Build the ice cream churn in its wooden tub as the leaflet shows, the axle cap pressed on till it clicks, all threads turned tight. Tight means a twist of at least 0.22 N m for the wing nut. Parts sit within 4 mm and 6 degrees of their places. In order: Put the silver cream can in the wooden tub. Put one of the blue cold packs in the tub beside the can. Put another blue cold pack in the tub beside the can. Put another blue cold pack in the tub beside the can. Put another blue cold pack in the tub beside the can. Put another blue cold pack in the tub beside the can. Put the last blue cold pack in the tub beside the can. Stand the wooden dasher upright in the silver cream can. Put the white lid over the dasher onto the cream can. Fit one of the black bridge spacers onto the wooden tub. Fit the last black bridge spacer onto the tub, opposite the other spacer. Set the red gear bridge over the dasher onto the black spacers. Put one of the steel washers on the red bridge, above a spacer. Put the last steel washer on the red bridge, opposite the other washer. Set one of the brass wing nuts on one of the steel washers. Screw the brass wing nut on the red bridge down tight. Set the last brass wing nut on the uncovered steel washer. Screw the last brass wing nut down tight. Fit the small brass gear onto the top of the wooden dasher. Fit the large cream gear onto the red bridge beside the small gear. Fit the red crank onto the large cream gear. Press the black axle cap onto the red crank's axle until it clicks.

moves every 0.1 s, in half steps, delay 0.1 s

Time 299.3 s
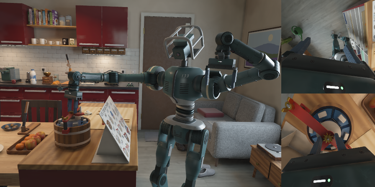C511 R401589552494599490417501556042e454544613 L596535494499600500422499562110e662515508

R493444565500504500494
R490466591500506500500
R489490604500506500500
R489510609500506500500
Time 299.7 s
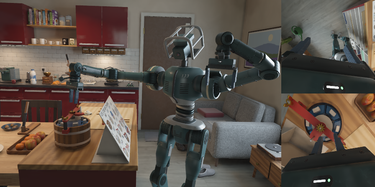C511 R400577567493599490419500559036e450541631 L596535494499600500422499562110e662515508

R490518606499504498500
R490522606499504498500
R488526607500506500500
R487528605500506500500
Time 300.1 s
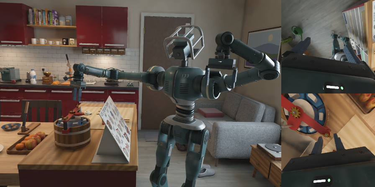C511 R398581591493599490421501562036e452544652 L596535494499600500422499562110e662515508

R489530604500506500500
R489528604500506500500
R490528606500506500500
R490530606500506500500
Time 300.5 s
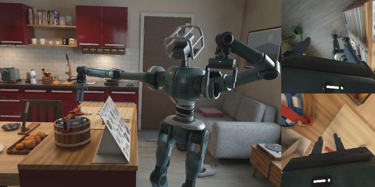C511 R396587611492599490424500565036e456545665 L596535494499600500422499562110e662515508

R490530606502506499500
R488528607502506499500
R489528604500506500500
R490530606500506500500
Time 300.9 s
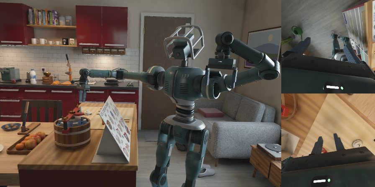C511 R393593634492599490427500568036e462545677 L596535494499600500422499562110e662515508

R490530606500506500500
R490532606500506500500
R489534604501504502500
R488538603501504502500
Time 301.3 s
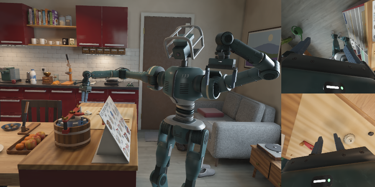C511 R391600657491599490430501571036e468544685 L596535494499600500422499562110e662515508

R490542602500506500500
R490550597500506500500
R491558588501504502500
R493562570501504502500
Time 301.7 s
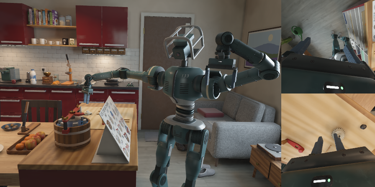C511 R389611682490599490433501574036e468544685 L596535494499600500422499562110e662515508

R497560550
R498548528
R499532512
R499514503
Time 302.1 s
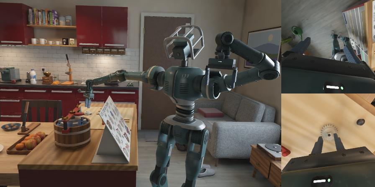C511 R388623691490599490434501575036e464548680 L596535494499600500422499562110e662515508

hold
hold
hold
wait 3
R500518500502502499500
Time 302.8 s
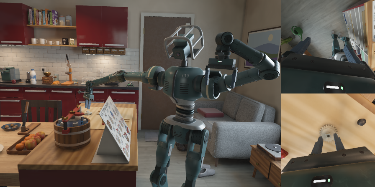C511 R388624691490599490434500575036e464548680 L596535494499600500422499562110e662515508

R501532502
R500534500
R501524502
R500512500
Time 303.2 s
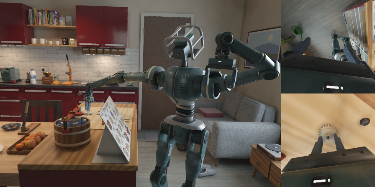C511 R388629691490599491435500576036e462551677 L596535494499600500422499562110e662515508

hold
R500500500
R500500500501500502471
hold
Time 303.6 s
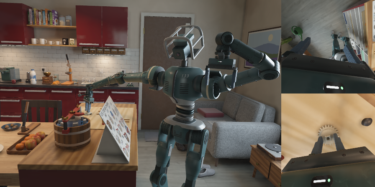C511 R388630691490599491435500576036e462552676 L596535494499600500422499562110e662515508

R500500500
hold
hold
hold
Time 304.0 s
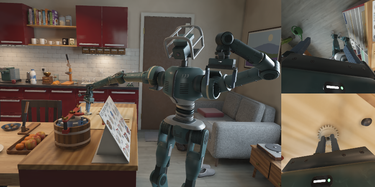C511 R388630691489599491435499576017e462551677 L596535494499600500422499562110e662515508

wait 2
R501478497
R502454490499502498500
R507438468499506498500
R511432439499508498500
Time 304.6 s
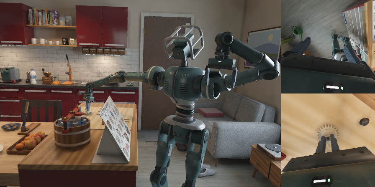C511 R388626690490599492435500576017e464549680 L596535494499600500422499562110e662515508

R513434423500510500500
R515442414498512501500
R517450408498514501500
R518454406499514498500
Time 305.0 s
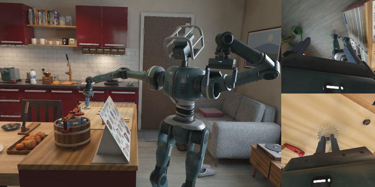C511 R391612675489599493441499581017e470543688 L596535494499600500422499562110e662515508

R518458406499514498500
R517458404499512498500
R517458404499512498500
R517458404498514501500
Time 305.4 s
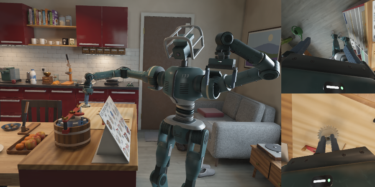C511 R395602655489599494450499586017e470542687 L596535494499600500422499562110e662515508

R518458406498514501500
R518456406499512498500
R518456406499512498500
R517458404500514500500
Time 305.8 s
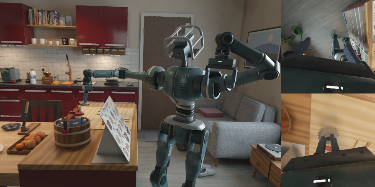C511 R398592634488599495458500591017e465544681 L596535494499600500422499562110e662515508

R518458406500514500500
R519456405500514500500e467502438
R518456406500514500500e469498435
R518458406500512500500e471496428
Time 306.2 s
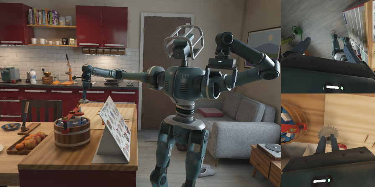C511 R402583613488599496468499595017e458546669 L596535494499600500422499562110e662515508

R518458406500512500500e472496422
R518456406500514500500e475492419
R518458406500514500500e484488415
R517460404498512501500e489480415
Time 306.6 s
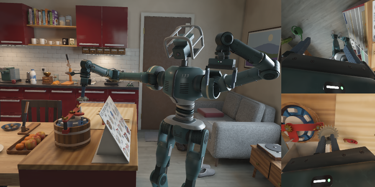C511 R406573593487599498478499598017e452545652 L596535494499600500422499562110e662515508

R519464403498512501500e493480410
R519466403500514500500
R518474401501514502500
R519486403501514502500
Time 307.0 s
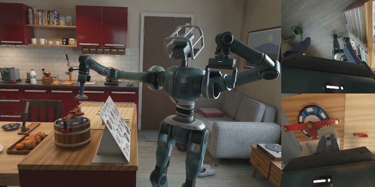C511 R410565572487599499488500599017e450540632 L596535494499600500422499562110e662515508

R517508419498512501500
R511526439498508501500
R504532467
R501526488
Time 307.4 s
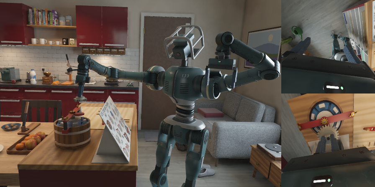C511 R413566554487599500497499600017e453539616 L596535494499600500422499562110e662515508

R501514497
hold
hold
hold
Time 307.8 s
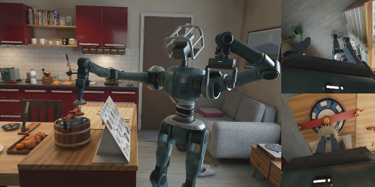C511 R413570552487599500497500600017e453540615 L596535494499600500422499562110e662515508

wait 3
R502512504502500499500
R503526507504500500500
R503526505
R501520502
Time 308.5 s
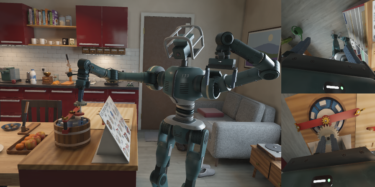C511 R414573553487599502497498600017e453542615 L596535494499600500422499562110e662515508

R502522499
R500532500
R500538500
R500540500
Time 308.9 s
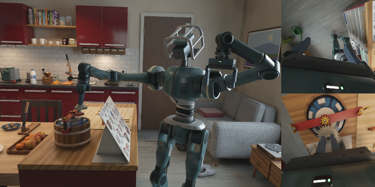C511 R414578553486599502497498600017e453544617 L596535494499600500422499562110e662515508

R500530500
R500518500
hold
hold
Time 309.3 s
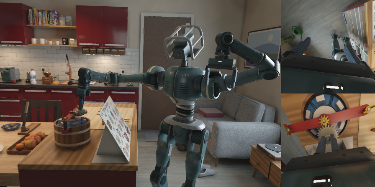C511 R414585553487599502497498600017e452547618 L596535494499600500422499562110e662515508

hold
R500502500500500500510
R500502500500500500508
hold
hold
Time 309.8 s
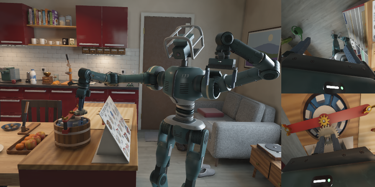C511 R414585553487599502497498600025e452548618 L596535494499600500422499562110e662515508

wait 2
R500476500
R501456506500498500500
R509456533501486497500
R516470563503474496531
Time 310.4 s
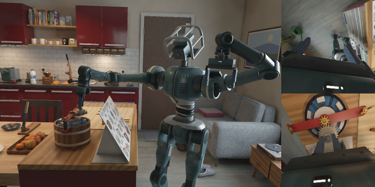C511 R414580553487599502497498600025e452545618 L596535494499600500422499562110e662515508

R519496584505466496500
R524524593505462496500
R526538594504462494500
R526544594504462494500
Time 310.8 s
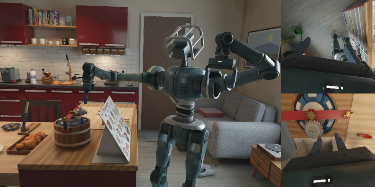C511 R418579570488599501473496596047e450547636 L596535494499600500422499562110e662515508

R524546593504462494500
R524546593504462494500
R524546593504464494500
R523544591503464496500
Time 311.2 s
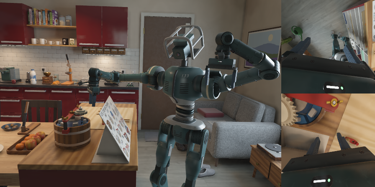C511 R424590592492600501444495582056e455549663 L596535494499600500422499562110e662515508

R525544590503462496500
R525544592502462495500
R524544593502464495500
R524544593502464495500
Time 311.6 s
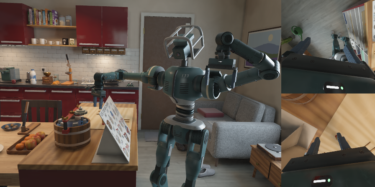C511 R430599612495600501423496563056e465544682 L596535494499600500422499562110e662515508

R523546591502462495500
R522548589500462496500e551474553
R521552587501464497500
R520554581501468497500
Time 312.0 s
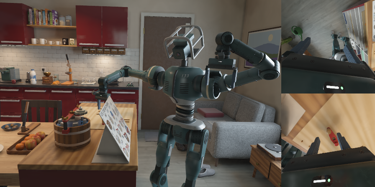C511 R434609630498600501409498542056e474539692 L596535494499600500422499562110e662515508

R518556567501474497500
R513552547501480497500
R506542526
R501528511500496500500
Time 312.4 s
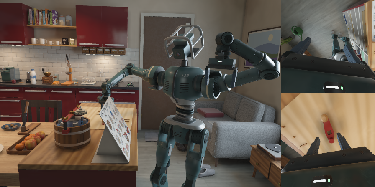C511 R438620644500600500403500523056e481535697 L596535494499600500422499562110e662515508

R501514502
hold
hold
hold
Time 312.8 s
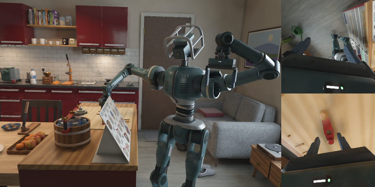C511 R438624645500600500402500521056e480535696 L596535494499600500422499562110e662515508

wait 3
R498518501
R496536502
R496544502500498500500
R496542502
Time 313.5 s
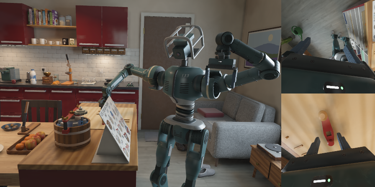C511 R438629646500600500402500521056e478536695 L596535494499600500422499562110e662515508

R498534501
R500524500
R500512500
R500504500
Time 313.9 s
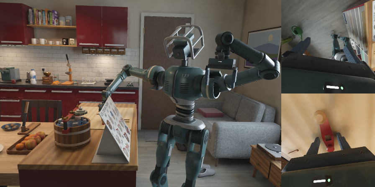C511 R437636646500600500402500520056e476537693 L596535494499600500422499562110e662515508

hold
R500500500500500500468
hold
hold
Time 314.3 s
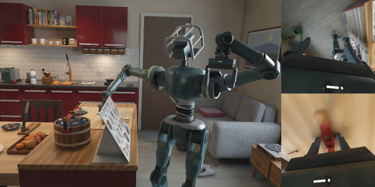C511 R437636646500600500402500520045e476538693 L596535494499600500422499562110e662515508

hold
hold
hold
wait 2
R499476498500502500500
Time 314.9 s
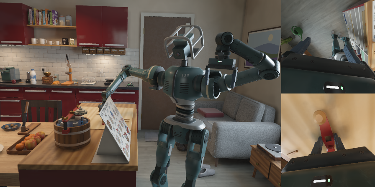C511 R437636646500600500402500520037e476538693 L596535494499600500422499562110e662515508

R498450492500508500500
R494434472500524500500e511500510
R489428452499542498500
R485434441499552498500
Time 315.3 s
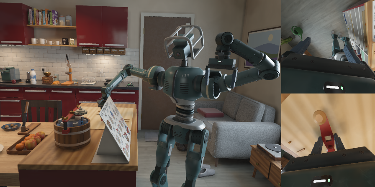C511 R436625642500600500406500533037e478537694 L596535494499600500422499562110e662515508

R485448439500554500500
R485456439500554500500
R485458439500554500500
R485462439500554500500
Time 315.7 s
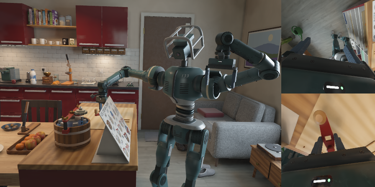C511 R433614628500600500427500568037e473540690 L596535494499600500422499562110e662515508

R485464439500554500500
R485462439500554500500
R485462439498554501500
R485462441498554501500
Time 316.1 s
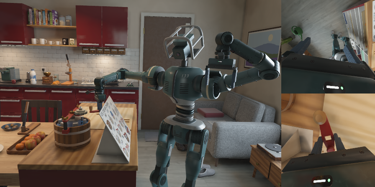C511 R430605615500600500460500592037e465544682 L596535494499600500422499562110e662515508

R485462441500554500500
R485462441500554500500
R485462439500554500500
R485464439500554500500e472502440
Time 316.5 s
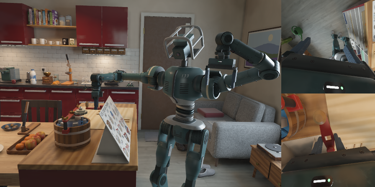C511 R426597602500600500500500600037e459548671 L596535494499600500422499562110e662515508

R485462439500554500500e476496440
R485460439500554500500e479498437
R485462441500554500500
R485464439500554500500
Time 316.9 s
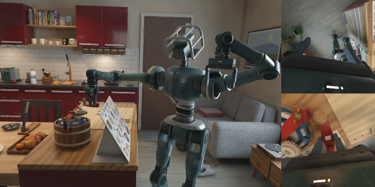C511 R423589589501600500540500592037e453548657 L596535494499600500422499562110e662515508

R485462439500554500500
R485462439501554502500
R485462441499554503500
R485464441498554501500
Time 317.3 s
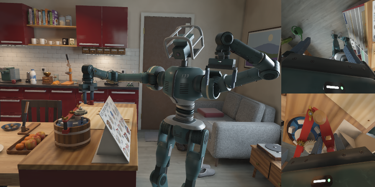C511 R419581575500600500573499568037e451547642 L596535494499600500422499562110e662515508

R485464441500554500500
R485468439500554500500
R485474439501554502500
R486486442501552502500
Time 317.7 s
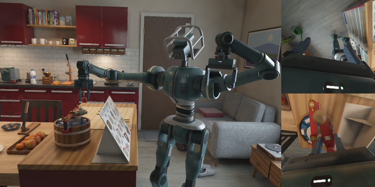C511 R416573562501600500595499533037e451543626 L596535494499600500422499562110e662515508

R489498448498546501500
R491512467498530501500
R495518485501514502500
R497514495
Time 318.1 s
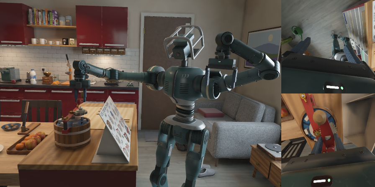C511 R414575553500600500600500504037e454541612 L596535494499600500422499562110e662515508

hold
hold
hold
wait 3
R503516501498502496500
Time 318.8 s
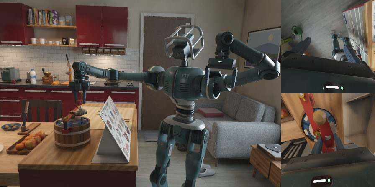C511 R414575553500600500600500504037e454541612 L596535494499600500422499562110e662515508

R504532500497502495500
R503532501
R500522500499500498500
R500514500
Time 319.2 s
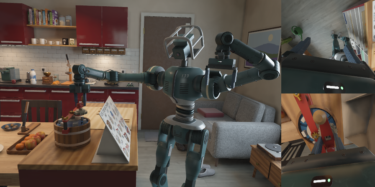C511 R414580553502600499600498503037e454544613 L596535494499600500422499562110e662515508

R502512499
R500512500
R500512500
R500510500
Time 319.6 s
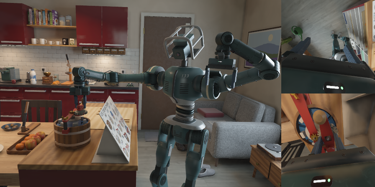C511 R414584553503600499600497503037e453546614 L596535494499600500422499562110e662515508

R500508500
hold
R501504502
hold
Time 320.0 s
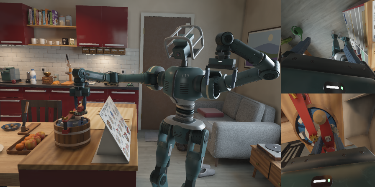C511 R414585553503600499600497503037e453546614 L596535494499600500422499562110e662515508

hold
R500502500
R500500500499500498510
R500500500500500500509
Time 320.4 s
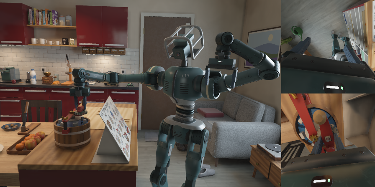C511 R414585553503600499600497503038e453546614 L596535494499600500422499562110e662515508

R500500500500500500500
R500500500
hold
hold
R500476500
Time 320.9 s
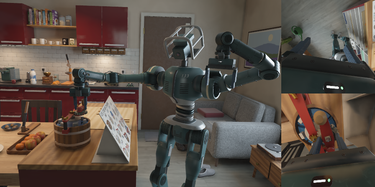C511 R414585553503600499600497503046e453546614 L596535494499600500422499562110e662515508

R500450500
R500422500
R500408500
R500412500
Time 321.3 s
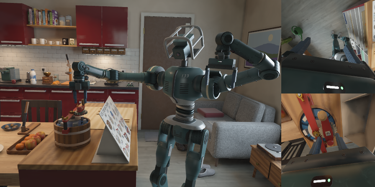C511 R414573553503600499600497503046e454541612 L596535494499600500422499562110e662515508

R500424500
R500446500
R500468500
R500488500
